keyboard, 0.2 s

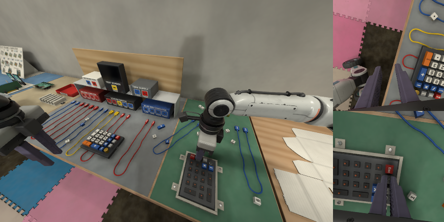R 132 422 236, 0 100 0, 35 0 94, 7. L -380 350 190, 0 100 0, -6 0 100, 29. Base. Head -8 39. Camera 476, 0 63 78, 100 0 0

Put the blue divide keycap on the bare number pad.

R> a14 r6 w12 e7 z18
